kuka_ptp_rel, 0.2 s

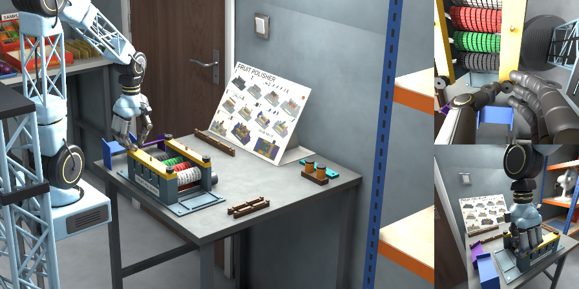R joints -25 -4 -6 138 -1 47 -160, 406 115 144, -1 0 -100, -100 1 1, 22, tips 0 -22 176, 30 14 176, 0 23 178, -30 13 176. Torso joints 387. Base. Camera -761 -1801 1104, 57 72 -40, 78 -62 0

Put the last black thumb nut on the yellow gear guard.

PTP_REL {A1 0.01, A2 -0.01, A3 -0.01, A4 0.05, A5 0.01, A6 -0.04, A7 -0.02}
GRIP(6.6)
